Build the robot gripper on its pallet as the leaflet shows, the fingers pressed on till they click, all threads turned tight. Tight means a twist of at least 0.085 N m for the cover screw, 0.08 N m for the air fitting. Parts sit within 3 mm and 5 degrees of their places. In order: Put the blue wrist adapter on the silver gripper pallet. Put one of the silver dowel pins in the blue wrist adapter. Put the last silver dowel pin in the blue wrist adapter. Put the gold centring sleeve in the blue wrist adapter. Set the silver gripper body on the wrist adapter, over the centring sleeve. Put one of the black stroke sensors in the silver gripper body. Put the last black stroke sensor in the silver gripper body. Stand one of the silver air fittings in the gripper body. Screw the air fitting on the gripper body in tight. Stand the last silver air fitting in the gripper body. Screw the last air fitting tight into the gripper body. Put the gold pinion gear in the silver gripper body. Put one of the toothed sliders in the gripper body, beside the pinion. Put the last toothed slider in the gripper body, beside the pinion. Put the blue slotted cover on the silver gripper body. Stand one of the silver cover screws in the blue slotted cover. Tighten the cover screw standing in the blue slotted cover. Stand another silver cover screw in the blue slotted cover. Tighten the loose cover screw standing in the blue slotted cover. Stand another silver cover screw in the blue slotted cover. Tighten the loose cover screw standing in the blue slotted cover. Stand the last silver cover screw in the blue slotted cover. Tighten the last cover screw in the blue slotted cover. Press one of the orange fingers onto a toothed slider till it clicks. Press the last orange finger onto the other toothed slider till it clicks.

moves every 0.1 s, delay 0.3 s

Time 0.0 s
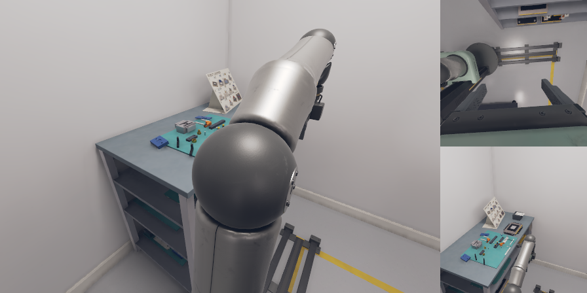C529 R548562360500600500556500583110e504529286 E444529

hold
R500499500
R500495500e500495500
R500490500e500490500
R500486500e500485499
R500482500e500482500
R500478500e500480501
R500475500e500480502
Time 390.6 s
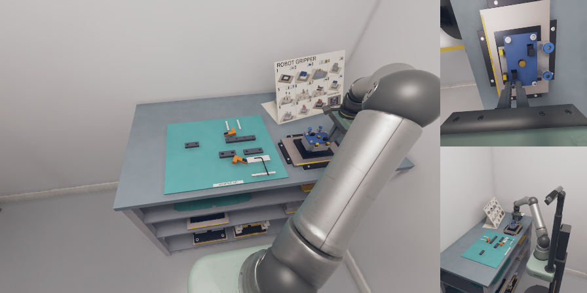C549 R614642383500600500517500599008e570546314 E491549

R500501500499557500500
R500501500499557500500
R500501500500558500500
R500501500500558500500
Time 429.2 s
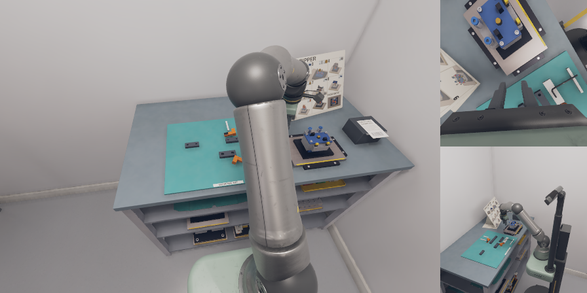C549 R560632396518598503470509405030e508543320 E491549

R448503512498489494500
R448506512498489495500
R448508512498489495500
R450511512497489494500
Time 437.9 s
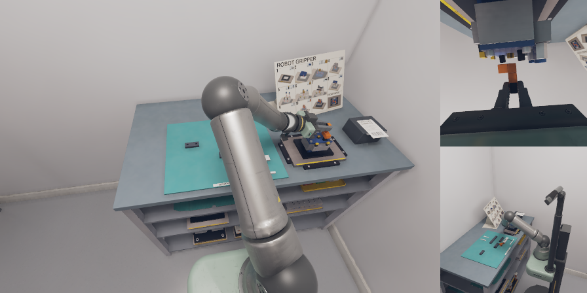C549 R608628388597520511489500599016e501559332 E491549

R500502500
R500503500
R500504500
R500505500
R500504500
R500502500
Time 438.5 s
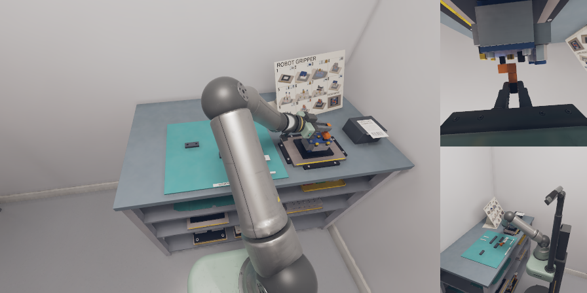C549 R608629388597520511489499599016e500560333 E491549

R500501500
hold
hold
R501501500
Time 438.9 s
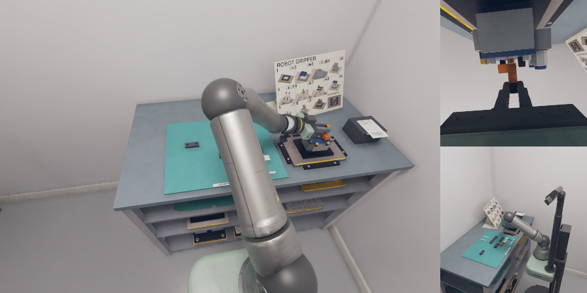C549 R608630388597520511489499599016e500560333 E491549

R502502500
R502502500
R502502500
R501502500
R500503501
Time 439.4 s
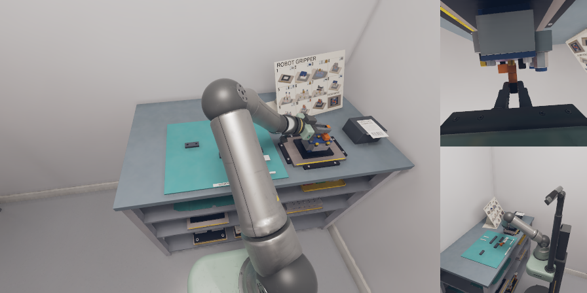C549 R608631388597520511489500599016e500561334 E491549

R500505500
R500507500
R500509500
R500511501
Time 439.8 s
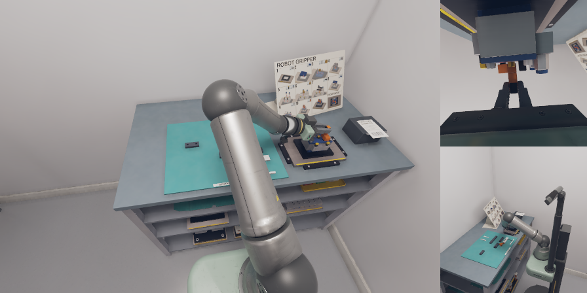C549 R609632388597519511489500599016e500562335 E491549

hold
hold
R501507500
R501503500
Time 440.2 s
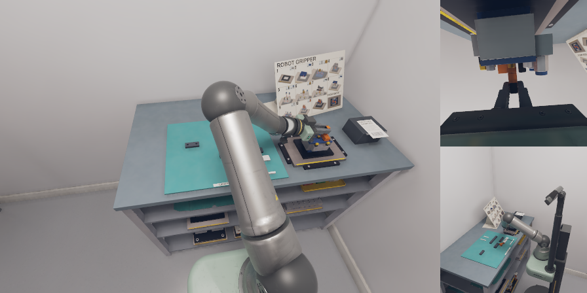C549 R609632388598518511489500599016e500563336 E491549

R501501500499498502500
R500499500500497501500
R500498500500497501500
R500497500500497501500
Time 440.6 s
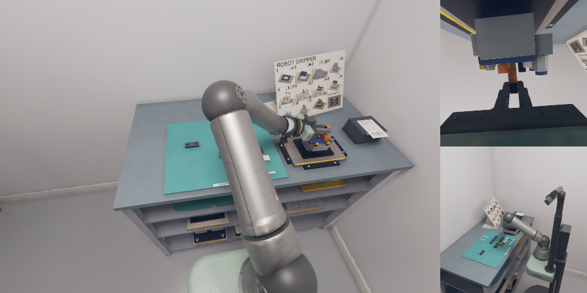C549 R609632388597520512488500599016e500562334 E491549

hold
R500498500499499500500
hold
hold
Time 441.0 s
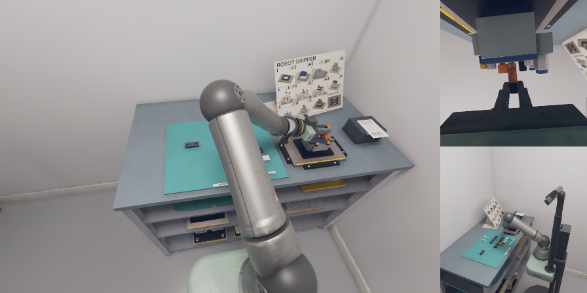C549 R609631388597520516484500599016e499561333 E491549

R500500500
R500501500500500500510
R500501500500500500507
hold
hold
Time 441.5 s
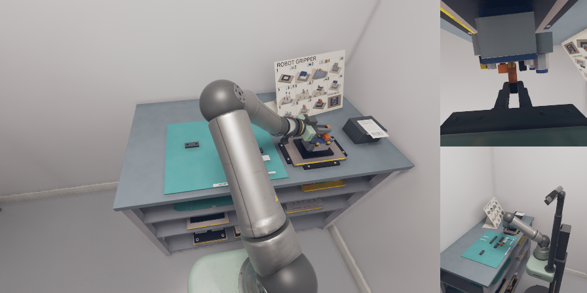C549 R609632388597520516484500599016e499562334 E491549

R499499500
R494492499
R488483499500500501500
R486479507501499504500
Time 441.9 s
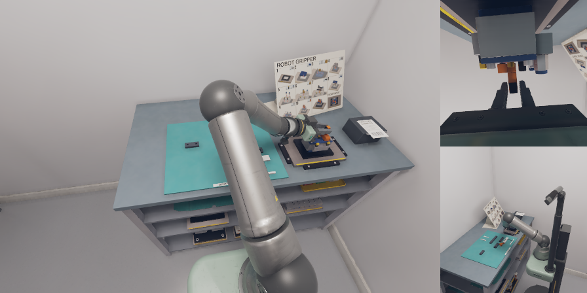C549 R609632388597520516484500599023e499562334 E491549

R485479517502499508500
R480484524503500514500
R474489527504501519508
R468492524504501522500
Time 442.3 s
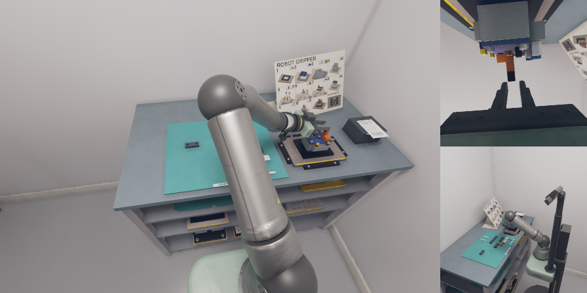C549 R604624390596524517483498598023e501552327 E491549

R464494518503500522500
R462496511504500522500
R460498506504501522500
R459498500503502523500
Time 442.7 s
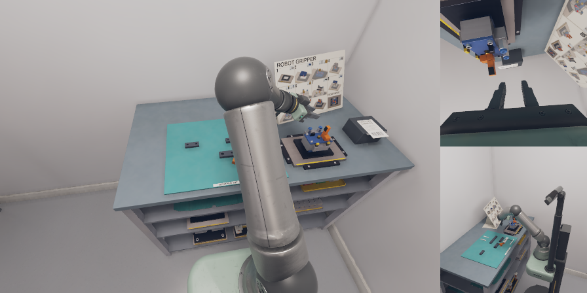C549 R591620401585550518486488598031e512541319 E491549

R460500494502502523500
R461501490502502522500
R461502486502502522500
R462504483502503523500
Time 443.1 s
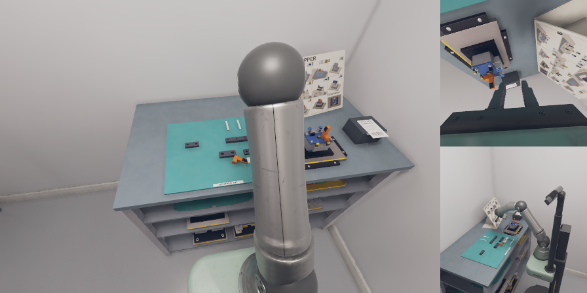C549 R573618402564574520493479598031e520534310 E491549

R464506481502503523500
R465508479501503522500
R466509477500504522500
R468511476500504523500
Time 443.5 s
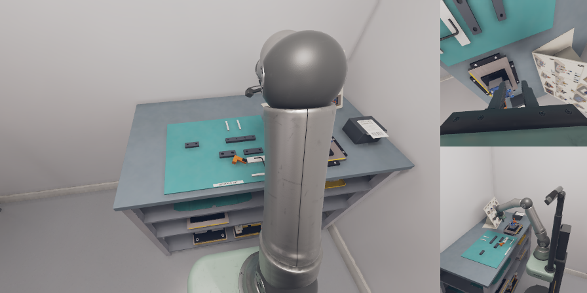C549 R556619396537591521504475597031e525528301 E491549

R470513475500503523500
R472516473499503523500
R473520473498504523500
R476524474498504523500
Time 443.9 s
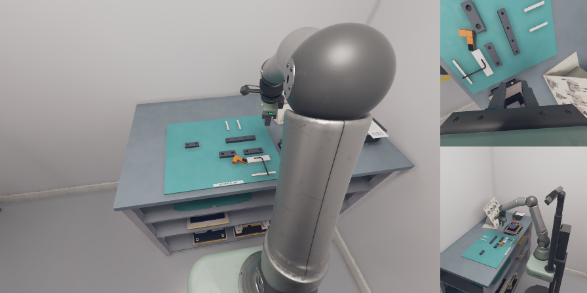C549 R541623387506597522517477596031e530525292 E491549

R479527476498503522500
R483531478497503522500
R486534482497503521500
R491533488498502517500
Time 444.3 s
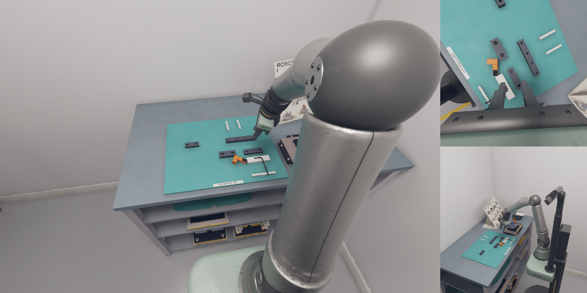C549 R528633374470593521529488595031e534524291 E491549

R495531492499501512500
R497527496499501507500e509512524
R497521499499501503500
R497511500
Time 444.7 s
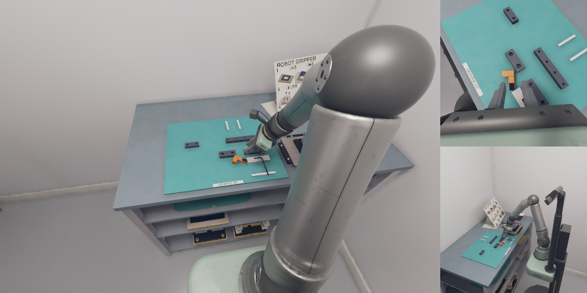C549 R524645369449584520533498594031e541529301 E491549

hold
R501500500
hold
R500502500
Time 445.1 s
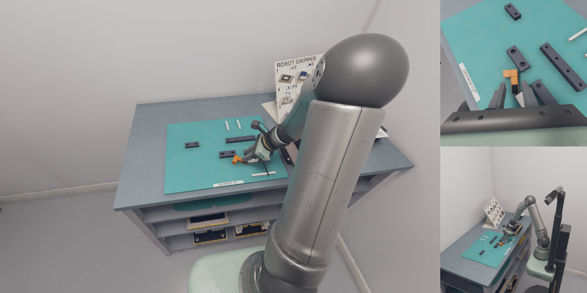C549 R523653369446582520534500594031e542531306 E491549

R498507501
R497514503500500499500
R496516503
R495514501
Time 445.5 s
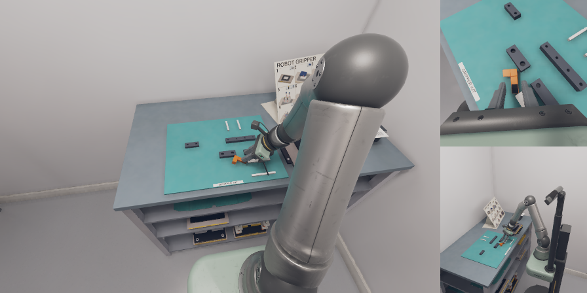C549 R523655369446582520534500594031e543532307 E491549

R497511501
R498509501
hold
hold
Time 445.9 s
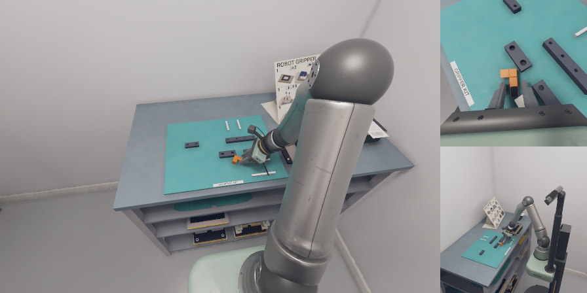C549 R521661370446582520534500594031e544535312 E491549

hold
R500500500500500500469
hold
hold
hold
